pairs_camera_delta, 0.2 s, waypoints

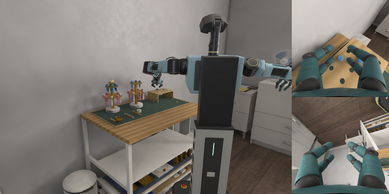R 1073 -70 1630, -14 77 62, -93 11 -35, 34, tips 18 -25 131, 19 25 131, -19 25 131, -19 -25 131. L 113 -122 2058, 6 37 93, 100 1 -8, 33, tips 19 24 131, 19 -24 131, -19 -25 131, -19 24 131. Base. Camera 606, 0 -96 -28

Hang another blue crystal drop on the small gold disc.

R: position x=+0 y=+0 z=+0 grip=-1 thumb thumb_x=+0 thumb_y=+0 thumb_z=+0 index index_x=+0 index_y=+0 index_z=+0 middle middle_x=+0 middle_y=+0 middle_z=+0 ring ring_x=+0 ring_y=+0 ring_z=+0 | L: position x=+1 y=+15 z=+14 rotation rx=+0.0 ry=+0.0 rz=+0.0 grip=-1 index index_x=+0 index_y=+0 index_z=+0 middle middle_x=+0 middle_y=+0 middle_z=+0 ring ring_x=+0 ring_y=+0 ring_z=+0 | base forward=+0 left=+0 turn_left=+0.0
